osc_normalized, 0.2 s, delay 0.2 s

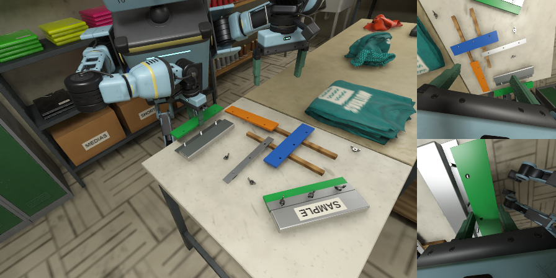R 322 51 55, 1 1 -100, -86 -52 -1, 50. L 511 282 280, 1 -1 -100, 0 -100 1, 110. Base. Camera 1019 5 566, -74 9 -67, 21 97 -11

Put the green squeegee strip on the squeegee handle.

[-0.018, -0.047, 0.000, 0.000, 0.000, 0.000, 0.28, 0.000, 0.000, 0.000, 0.000, 0.000, 0.000, -1.00, 0.000, 0.000, 0.000]
